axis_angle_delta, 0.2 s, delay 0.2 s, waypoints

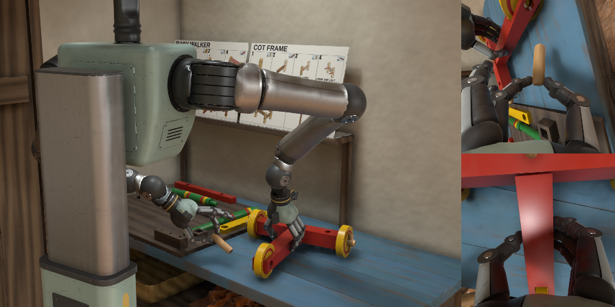R 508 -205 60, 28 3 -96, 6 -100 -1, 42, tips 0 -31 144, 23 29 146, 0 29 146, -23 29 147. L 376 -23 83, 43 -62 -66, -54 41 -74, 15, tips 0 17 144, 23 -78 145, 0 -15 146, -23 -78 145. Base. Camera -1014 -947 731, 83 51 -23, 53 -85 0

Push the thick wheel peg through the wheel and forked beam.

right position: 0.0 0.0 0.0; rotation: -0.15 -0.75 0.65 0.2; gripper: 2.8; thumb: 0.0 2.3 -0.8; index: 0.0 -1.4 -0.3; middle: 0.0 -1.3 -0.3; ring: 0.0 -1.3 -0.3
left position: -1.6 -2.4 -1.5; rotation: -0.62 0.64 0.45 17.7; gripper: 0.0; thumb: 0.0 -2.2 -1.0; index: 0.0 0.0 0.0; middle: 0.0 3.2 -1.8; ring: 0.0 0.0 0.0
base: 0.0 0.0 0.0
